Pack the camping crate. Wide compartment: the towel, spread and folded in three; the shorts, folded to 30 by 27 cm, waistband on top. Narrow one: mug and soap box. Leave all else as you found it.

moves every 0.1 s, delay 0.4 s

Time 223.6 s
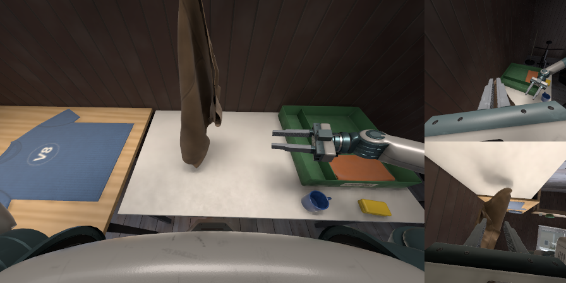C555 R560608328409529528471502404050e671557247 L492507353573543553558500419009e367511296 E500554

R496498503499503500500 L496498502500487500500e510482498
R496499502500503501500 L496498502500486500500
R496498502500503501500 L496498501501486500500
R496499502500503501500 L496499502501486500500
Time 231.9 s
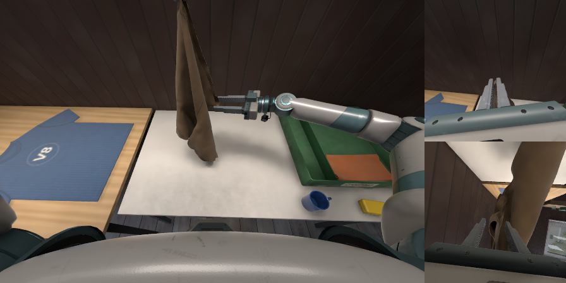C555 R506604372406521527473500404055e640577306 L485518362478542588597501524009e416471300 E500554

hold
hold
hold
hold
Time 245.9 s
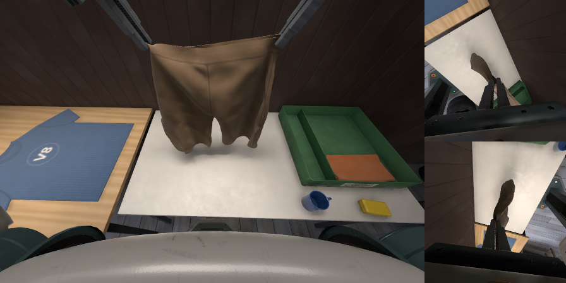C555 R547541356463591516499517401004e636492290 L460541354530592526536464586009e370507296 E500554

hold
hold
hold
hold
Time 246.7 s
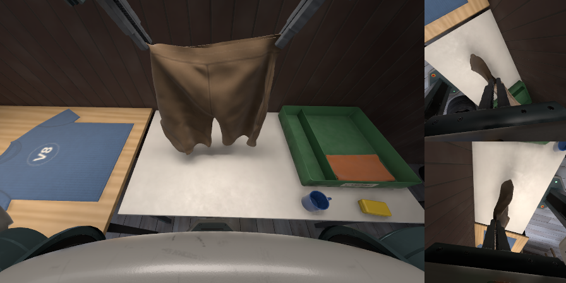C555 R547541356463591516499517401004e636492290 L460541354530592526536464586009e370507296 E500554

hold
hold
hold
hold
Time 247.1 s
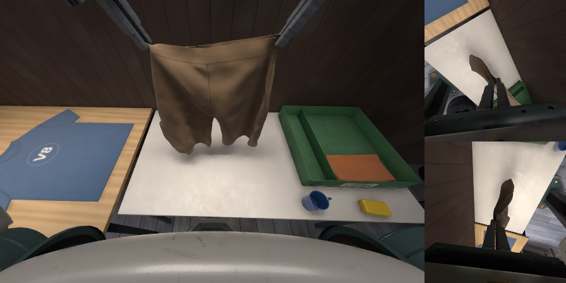C555 R547541356463591516499517401004e636492290 L460541354530592526536464586009e370507296 E500554

hold
hold
hold
hold
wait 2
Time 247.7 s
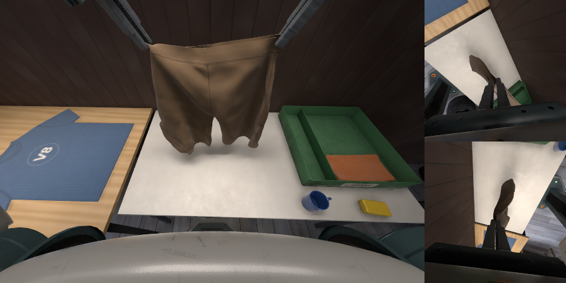C555 R547541356463591516499517401004e636492290 L460541354530592526536464586009e370507296 E500554

hold
hold
hold
hold
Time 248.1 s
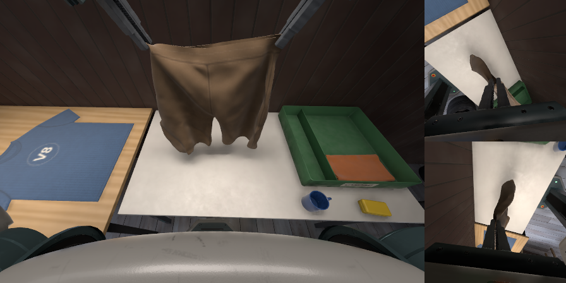C555 R547541356463591516499517401004e636492290 L460541354530592526536464586009e370507296 E500554

hold
hold
hold
hold
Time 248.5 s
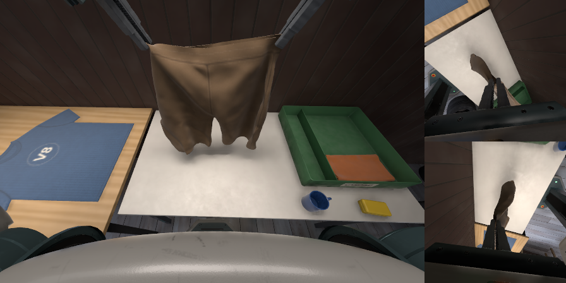C555 R547541356463591516499517401004e636492290 L460541354530592526536464586009e370507296 E500554

hold
hold
hold
hold
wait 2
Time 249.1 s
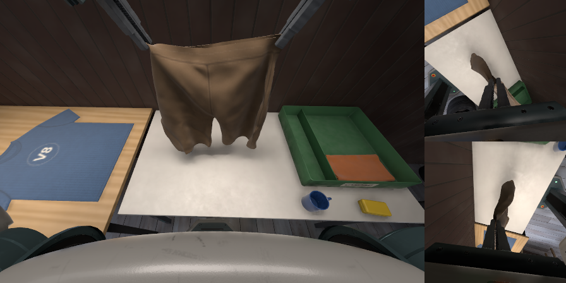C555 R547541356463591516499517401004e636492290 L460541354530592526536464586009e370507296 E500554

hold
hold
hold
hold
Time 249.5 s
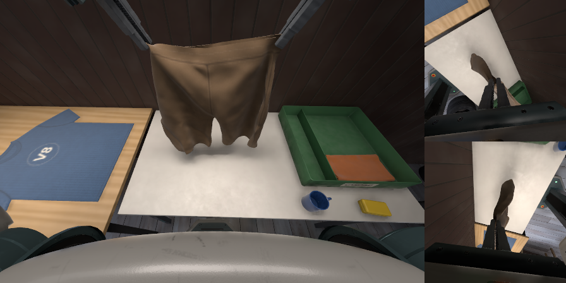C555 R547541356463591516499517401004e636492290 L460541354530592526536464586009e370507296 E500554

hold
hold
hold
hold
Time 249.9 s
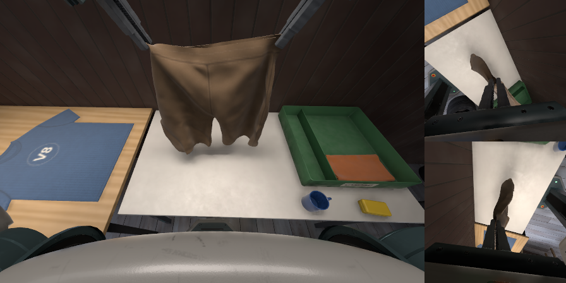C555 R547541356463591516499517401004e636492290 L460541354530592526536464586009e370507296 E500554

hold
hold
hold
hold
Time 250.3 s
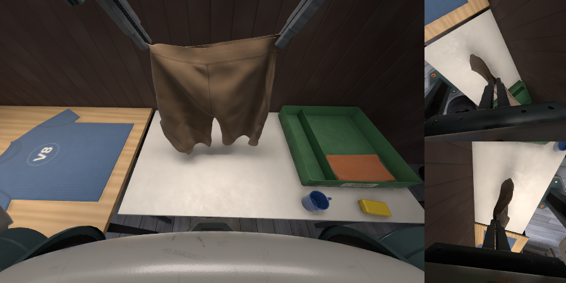C555 R547541356463591516499517401004e636492290 L460541354530592526536464586009e370507296 E500554

hold
hold
hold
hold
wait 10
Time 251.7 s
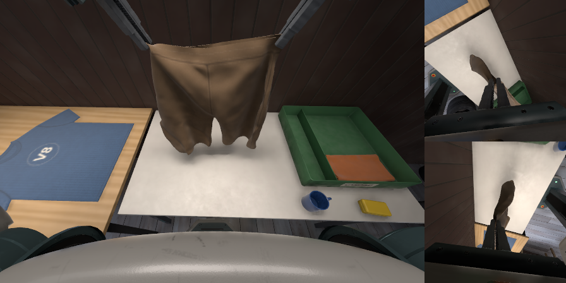C555 R547541356463591516499517401004e636492290 L460541354530592526536464586009e370507296 E500554

hold
hold
hold
hold
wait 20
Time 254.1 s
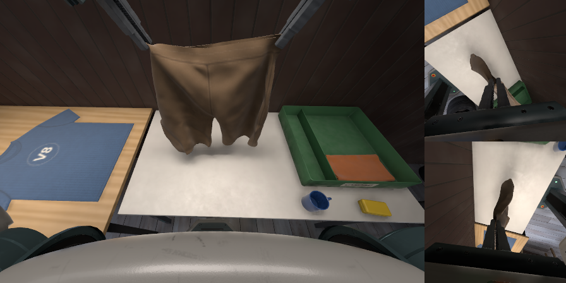C555 R547541356463591516499517401004e636492290 L460541354530592526536464586009e370507296 E500554

R501498494 L501499494499500500500
R503499489 L502499490
R505499485 L504499486498500500500
R506499483499500500500 L504499483
R506499482e505501492 L505499482498501500500
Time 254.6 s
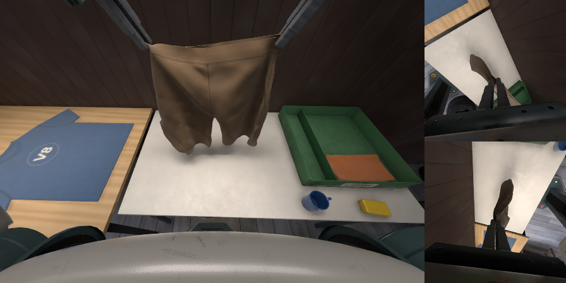C555 R547541356463591516499517401004e636492290 L460541354530592526536464586009e370507296 E500554

R506500482e506501491 L505500482498501500500
R507500481499499500500e507502491 L505500482497501500500
R507500479498499500500 L506500480497501500500
R508501478 L506500479497502500500
